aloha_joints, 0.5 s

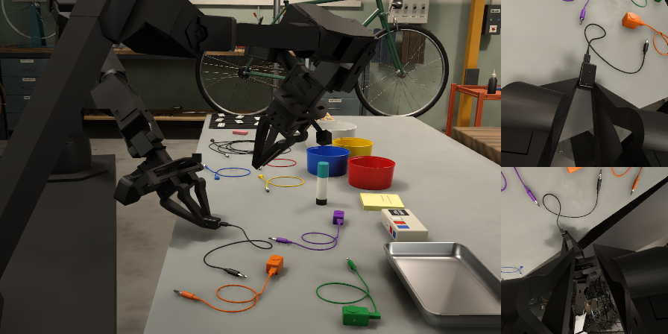R joints 33 32 60 33 103 -106, 386 -131 154, -51 30 -81, -60 -80 8, 24. L joints 68 26 102 -53 20 -105, 318 -17 24, 49 -47 -73, -64 -77 7, 17. Camera 198 -835 345, 23 94 -27, 97 -23 1
[1.186, 0.446, 1.777, -0.924, 0.351, -1.830, 0.26, 0.574, 0.565, 1.048, 0.573, 1.799, -1.844, 0.36]

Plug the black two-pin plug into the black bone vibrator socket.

[1.186, 0.464, 1.786, -0.984, 0.333, -1.773, 0.20, 0.574, 0.566, 1.048, 0.572, 1.799, -1.843, 0.35]
